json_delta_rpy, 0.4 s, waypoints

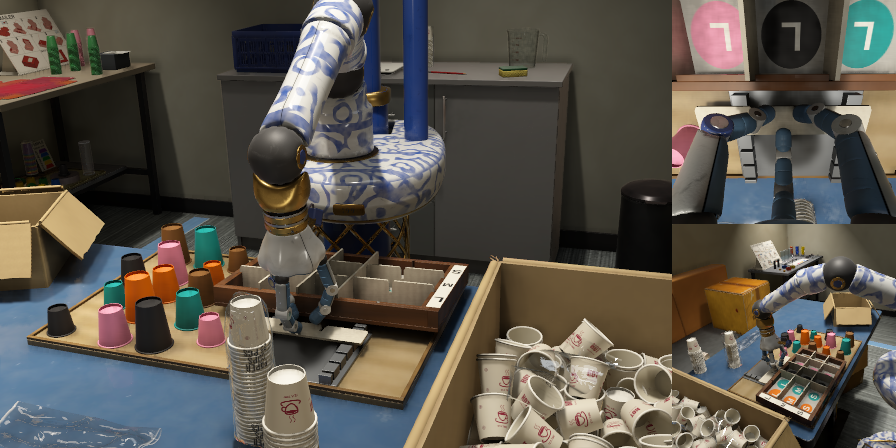R 610 16 47, -15 4 -99, 67 74 -8, 21, tips 0 -19 147, 17 10 147, -15 8 146. Base. Camera 1575 227 546, -93 -15 -34, -14 99 -4

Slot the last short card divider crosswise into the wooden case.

{"arm": {"position": {"x": 19.3, "y": 8.7, "z": 0.9}, "rotation": {"roll": 0.0, "pitch": -0.1, "yaw": -0.1}, "grip": 0.16, "thumb": {"thumb_x": 0.0, "thumb_y": 0.5, "thumb_z": 0.0}, "index": {"index_x": 0.0, "index_y": 0.3, "index_z": -0.1}, "middle": {"middle_x": -1.5, "middle_y": 1.6, "middle_z": 1.1}}, "base": {"forward": 0.0, "left": -0.1, "turn_left": 0.0}}
